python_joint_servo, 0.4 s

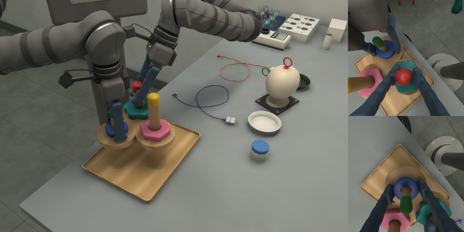R joints 70 22 -73 98 118 -126 22, 504 -46 914, 0 0 -100, -100 -8 0, 56. L joints 50 35 -52 122 -140 105 -61, 439 28 948, 7 -49 -87, -98 14 -16, 28. Camera 1113 -101 1440, -73 25 -64, 33 94 0
right.servo_j([1.229, 0.380, -1.277, 1.712, 2.057, -2.207, 0.382])
right.gripper.move(0.056)
left.servo_j([0.881, 0.605, -0.912, 2.131, -2.452, 1.825, -1.063])
left.gripper.move(0.028)

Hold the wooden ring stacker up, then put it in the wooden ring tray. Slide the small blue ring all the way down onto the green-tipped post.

right.servo_j([1.228, 0.380, -1.277, 1.714, 2.055, -2.206, 0.382])
right.gripper.move(0.069)
left.servo_j([0.881, 0.608, -0.910, 2.138, -2.456, 1.823, -1.061])
left.gripper.move(0.000)
